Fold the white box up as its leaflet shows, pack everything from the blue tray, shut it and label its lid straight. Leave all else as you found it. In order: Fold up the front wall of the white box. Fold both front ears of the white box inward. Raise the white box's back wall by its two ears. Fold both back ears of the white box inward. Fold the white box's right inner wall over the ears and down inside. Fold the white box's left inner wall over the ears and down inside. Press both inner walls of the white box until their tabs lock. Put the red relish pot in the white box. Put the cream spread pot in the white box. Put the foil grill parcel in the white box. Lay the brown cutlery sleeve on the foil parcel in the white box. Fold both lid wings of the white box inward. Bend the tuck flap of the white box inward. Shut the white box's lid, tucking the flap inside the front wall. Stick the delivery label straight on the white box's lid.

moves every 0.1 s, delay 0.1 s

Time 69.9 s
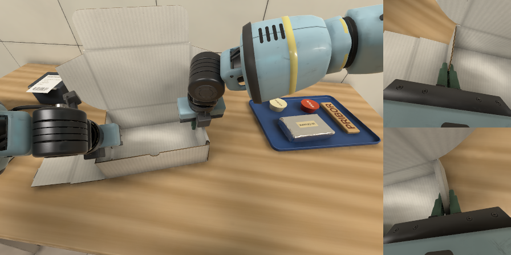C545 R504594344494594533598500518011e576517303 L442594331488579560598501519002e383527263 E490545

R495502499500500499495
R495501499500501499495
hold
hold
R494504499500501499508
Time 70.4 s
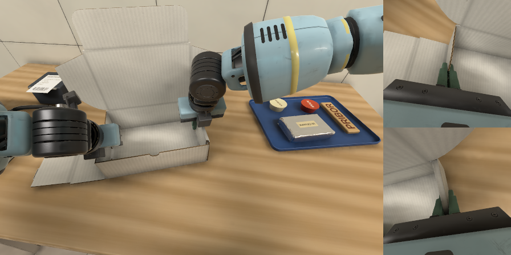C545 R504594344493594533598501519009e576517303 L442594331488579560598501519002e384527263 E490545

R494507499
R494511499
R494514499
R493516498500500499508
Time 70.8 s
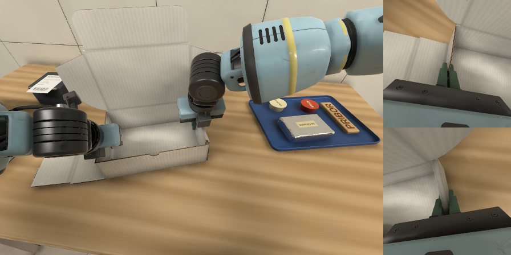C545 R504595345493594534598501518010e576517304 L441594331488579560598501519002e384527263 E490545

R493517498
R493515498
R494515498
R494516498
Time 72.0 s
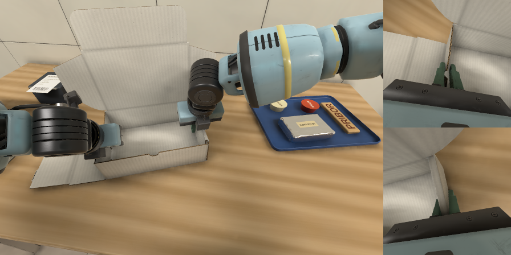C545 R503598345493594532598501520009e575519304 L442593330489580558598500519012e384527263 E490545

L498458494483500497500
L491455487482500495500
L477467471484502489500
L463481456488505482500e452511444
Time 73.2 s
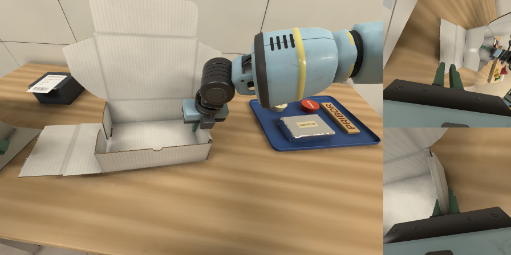C545 R504598345479593529597515519009e581521304 L399576308562572532576435498012e357539215 E490545

R501503501499500514500 L512506503
R501503501500500510500 L522504505
R500504501501500504500 L524500505
R500503501502501498500 L519499504
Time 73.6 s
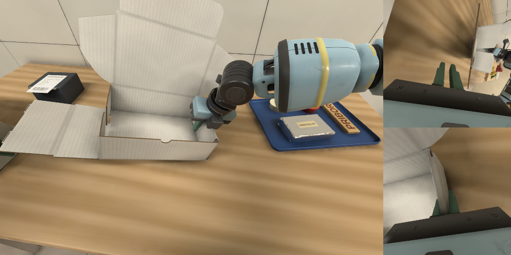C545 R504598345463589526593533518009e591527302 L404578310565569532574433496012e357540215 E490545

R499503501504501491500e484490503 L511498502
R498503501505500487500 L505497501
R498503501505500486500 L505496501
R498503501505500486500 L509496502
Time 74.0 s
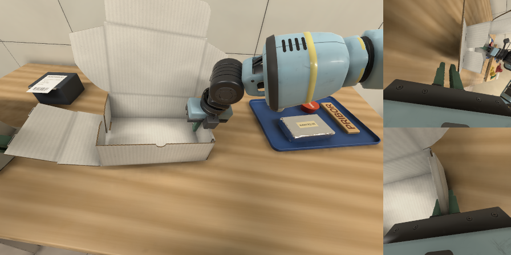C545 R504598345476593529596519519009e586523303 L409576310564569532574433496012e358539217 E490545

R499503501504500487500 L515495504
R499503501504500489500e477490501 L520494505
R500503501503500492500 L517496504e501495508
L508498501e500496503
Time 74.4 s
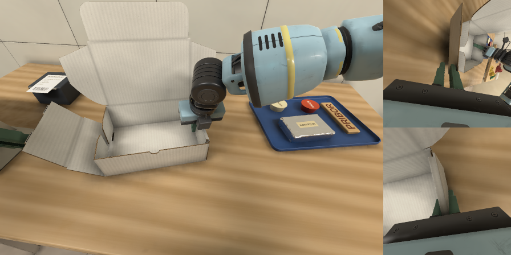C545 R503598345491594532598502520009e577520304 L416574312564570532574433496012e358539220 E490545

L501500500e499499500
hold
L500500500500500500540
L503504503500500500540
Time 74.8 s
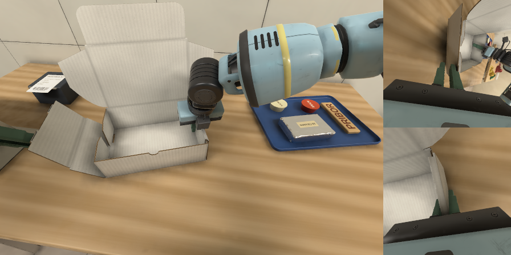C545 R503598345493594532598501520009e575519304 L417574312564570532574433496012e359538221 E490545

L508510506500500500540
L519511508499500500531
L532507509
L540505509e506495522
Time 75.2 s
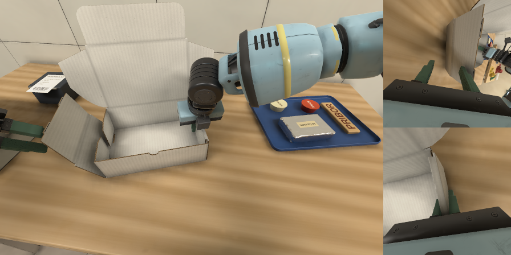C545 R503598345493594532598500520009e575519304 L422577315564570532574433497063e359538224 E490545

L542507508e508493524
L539508508e508495522
L535508507e509497522
L531507502500499501500e508496519
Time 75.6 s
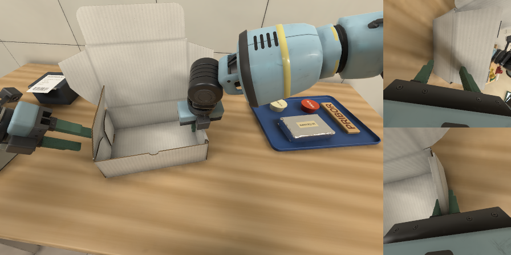C545 R503598345493594532598500520009e575519304 L439580318564570532574433497062e363536234 E490545

L530506496500499503500e508492515
L524508495497497513500e514479522
L515509498494494526500e524464532
L505510502493491533500e536455539
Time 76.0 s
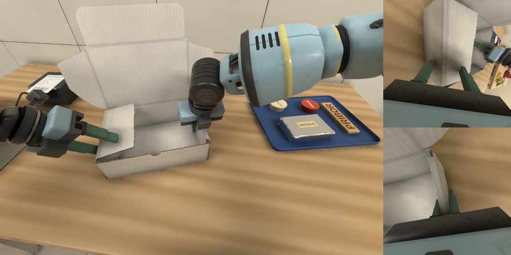C545 R504598345493594532598501521009e576519304 L450583317553579532583444502063e367532242 E490545

R499503500 L499513503493490536500
L497512503495492526500
L498512503497496513500
hold
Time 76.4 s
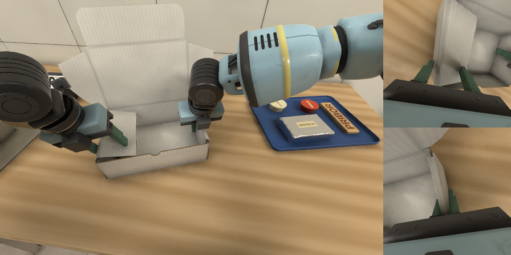C545 R503598346493594532598501521009e575519305 L450584318515594530597480514063e381515256 E490545

hold
hold
hold
hold
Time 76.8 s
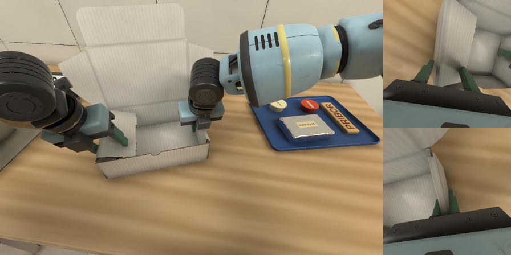C545 R504598346493594532598501521009e575519304 L450585318514595529597481514063e382515257 E490545

hold
hold
L498503501501502492500
L497498500503505480500
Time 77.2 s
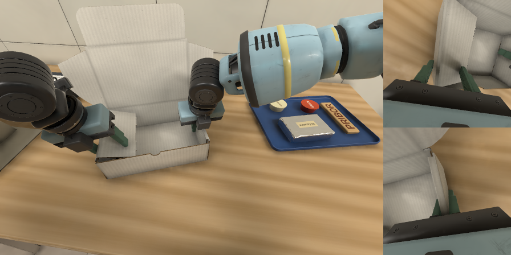C545 R503598345493594532598501521009e575519304 L450585318516594529597480514063e382515257 E490545

L495493498506508469500
L495490497507509466500e464542460
L495493499506506477500e479527473
hold
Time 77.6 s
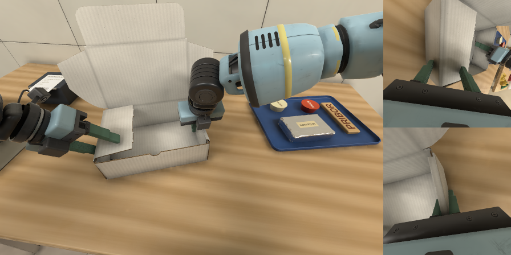C545 R504598345493594532598501521009e575519304 L449582317556576532580440501063e368529244 E490545

hold
hold
hold
L502504501497497513500
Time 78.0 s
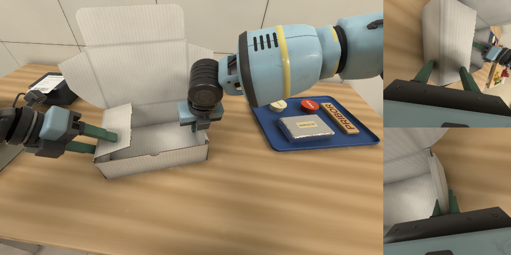C545 R503599345493594532598501520009e575519304 L449582317559574533578438499063e366532241 E490545

L504508502494493526500
L504512504493491533500e537459539
L501514504493491533500e543461539
L499510503496494522500
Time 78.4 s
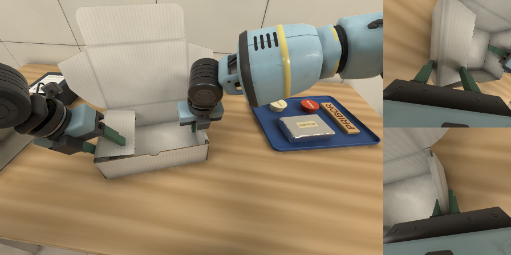C545 R503598345493594532598501520009e575518304 L450585317525592530595470511063e375521251 E490545

L499503502499497508500
hold
hold
L491508515501498508500
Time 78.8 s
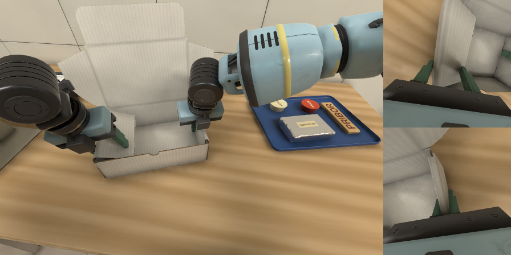C545 R503598345493594532598501520009e575519304 L450586318512595529597483516063e383515258 E490545

L483516528502496515500
L481519534503496514500e520501519
L482517531504497509500e514504514
L488511519
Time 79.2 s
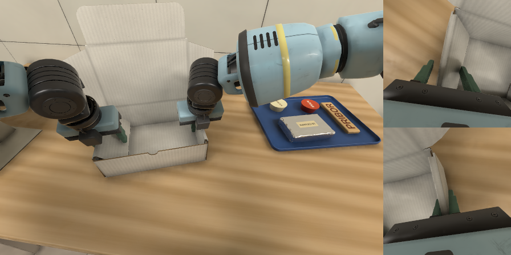C545 R503598345493594532598501519009e574519304 L443592329495595532598498520063e389515264 E490545

hold
L499501501
hold
L499501501500500500460
L498503505500500500460
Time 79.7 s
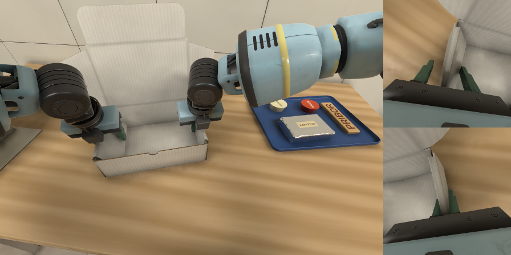C545 R503598345493594532598500519009e574519304 L442594332493594533598500520063e391516266 E490545

L496505509500500501460
L496504507500500501460
L496501502
hold
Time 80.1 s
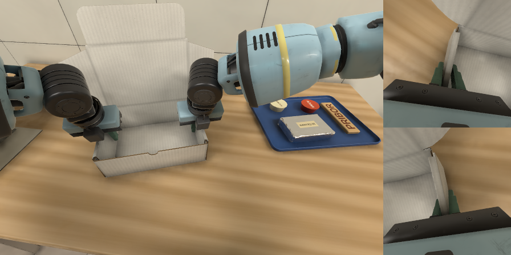C545 R503598345493594532598500519009e575519304 L441595334493594533598500520014e391517266 E490545

L499499500
hold
hold
L499502501500500500508
L500506501
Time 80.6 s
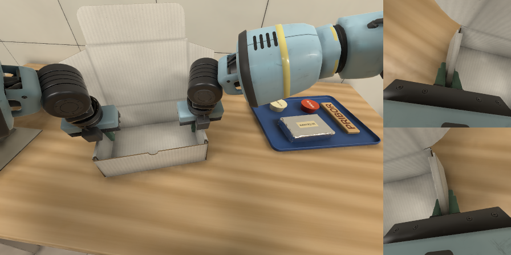C545 R503598345493594532598501519009e575519304 L440595334493594533598501520008e391517266 E490545

L500509501
L501512500
L501515500
L501517500
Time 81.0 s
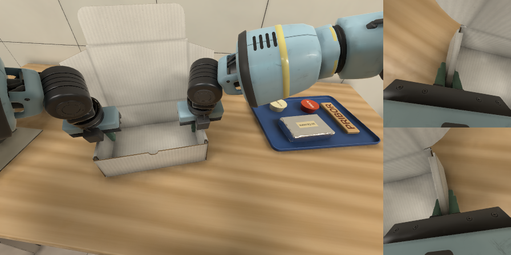C545 R503598345493594532598500519009e574519304 L440596334492594534598501520009e391518267 E490545

L501517500
L501517500499500499508
L501517500
L501517500
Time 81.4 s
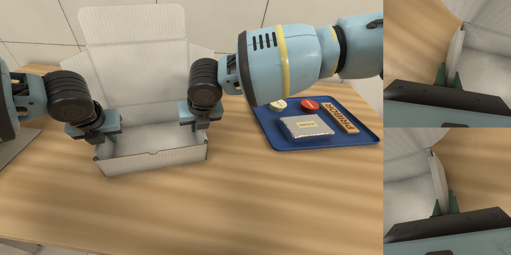C545 R503598346493594532598500519009e574519305 L440598335493594533598500520009e391520267 E490545

L501517500e502505503
L501517500e502504503
L501517500
hold
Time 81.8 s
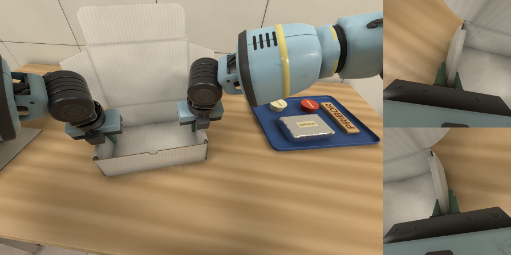C545 R503598345493594532598500519009e574519305 L440599335493594533598501520009e392519268 E490545

hold
hold
hold
hold
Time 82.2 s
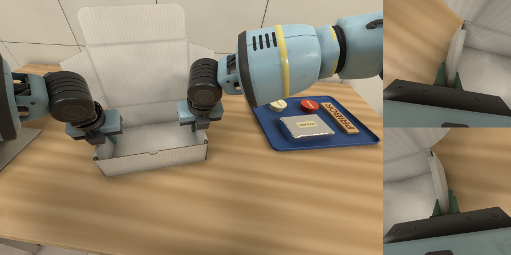C545 R503598346493594532598500519009e574519305 L440599335493594533598500520009e392519268 E490545

R499503501502499500540 L501516501501500500524
R499503501502500500540
R499503501502500500540 L500516502
R499504501501500500540 L499515502501501500500
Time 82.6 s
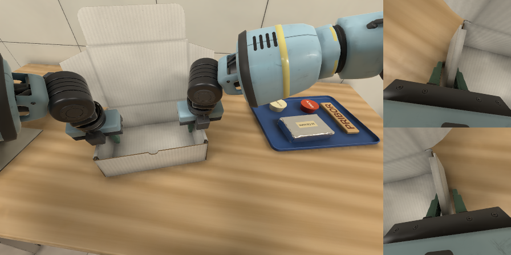C545 R503598346493594533598501519034e574519305 L440599335494594532598500520032e392519268 E490545

R499500501501500499537 L499511503
R499481502 L499490503
R499459503 L499465502e499481491
R504447502500500500500 L499446498e494479486
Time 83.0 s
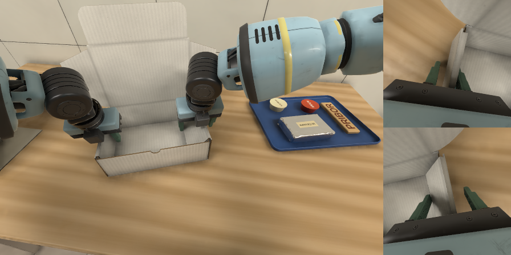C545 R503592345494594533598500519079e575517303 L440595334494595532598500519033e391519266 E490545

R511450498498500500500 L496445490e487487483
R523461494495502499500 L486457479e478496478
R536474490492503499500e532495490 L477471468e469502470
R549483486490503499500e543505490 L469482455e460512460
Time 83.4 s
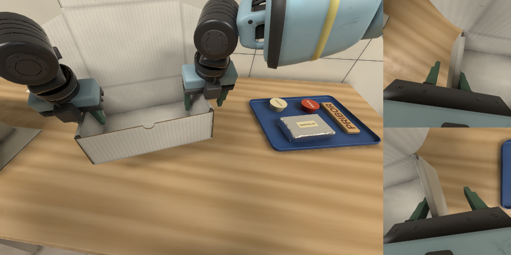C545 R510573344495596529598500518079e580508299 L436575328494594533598500519033e386513259 E490545

R563489488490505497500 L460490444500500501500e454522450
R500500500500500500500 L500500500500500500500
R500500501499500502504
hold
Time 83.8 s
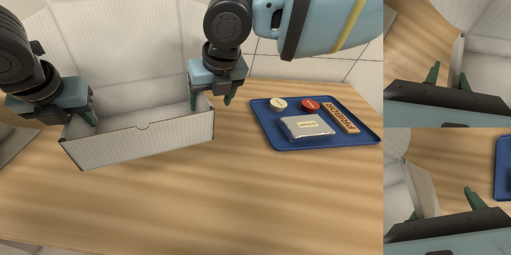C545 R511570339495597525598500521079e585508297 L437571322493594534598500520033e382513255 E490545

hold
R502501501
hold
R504507503501502501500 L499506505501502500500
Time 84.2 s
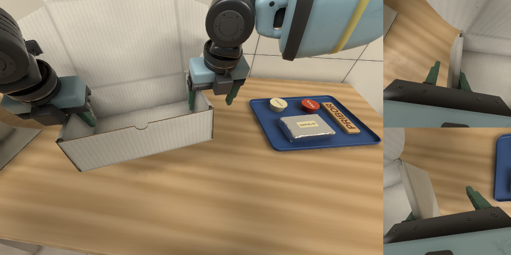C545 R511570339494597525598501521089e586508298 L437571322494594534598499519034e381513254 E490545

R506515505502504502500 L501513511502503500500
R508525507502505502500 L503522516503505501500
R509532509503506503500e507512503 L503529520504506502500
R509537509504506503500e506512503 L503533521504505502500
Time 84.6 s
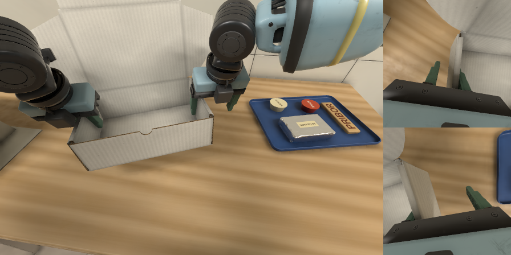C545 R513577341493596528599502516089e587511298 L438577328495593537599500514034e382516257 E490545

R509537508504505502500 L504533519504505501500
R507534506503504502500 L503531515503504501500e505513510
R505528504 L501526510502503500500
R503521502501502501500 L500520505501502500500
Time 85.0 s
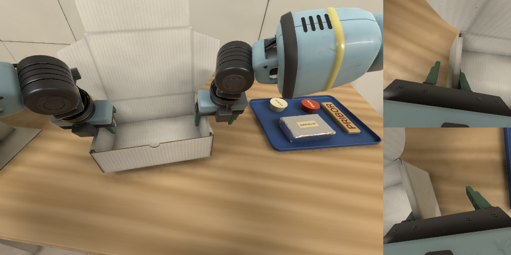C545 R516591344493594533599504510089e589516300 L440590335495591542600502508034e385522263 E490545

R502516501 L499515501
R502512500 L499511500
R501509500 L499509500
R497506500 L500506500
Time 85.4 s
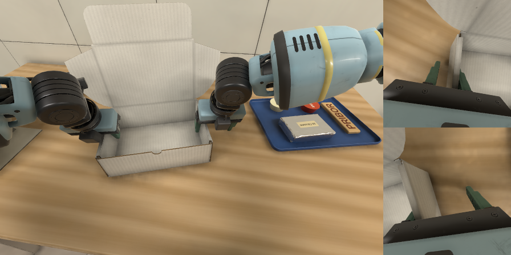C545 R516597344493594534599504509089e588520301 L440595336495590543600502507034e386525264 E490545

R490503498 L502503500
R484501497 L505501501
R481500497 L506498502
R487499497500500500500e487496502 L505498501
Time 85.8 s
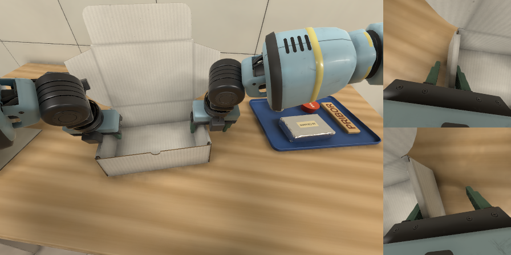C545 R512597343492594533599505509088e586520302 L441596336495590543600502507033e387525265 E490545

R494500498
hold
hold
L500500500
hold
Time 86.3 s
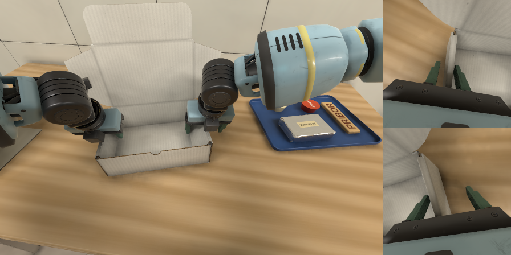C545 R509597342492594533599505509088e582519303 L442595336495590543600502507033e387525266 E490545

hold
L499500500
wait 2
R498499506500497497460 L499502498495495498466
R496498511501494495460 L499503496491492496500
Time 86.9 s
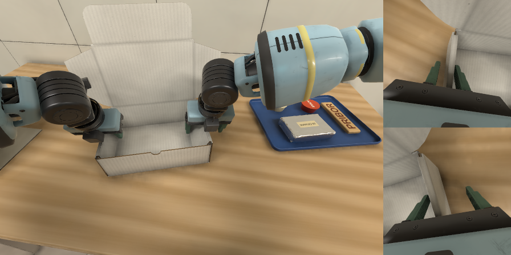C545 R509597343492594533599505509088e582519303 L442595336495591542600502508033e387525265 E490545

R496497509501495497460 L499503498493494497500e503498502
R497497503500498499460 L499503499
R499497501500500500460
R499498500500500500460 L500504499
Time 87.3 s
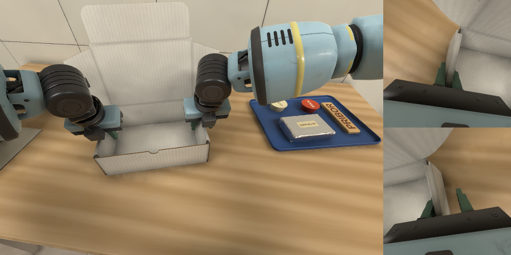C545 R507596345494594533599501515036e579519303 L441596335495594535599499515008e389525267 E490545

R499498500500500500471
hold
R503499502
hold
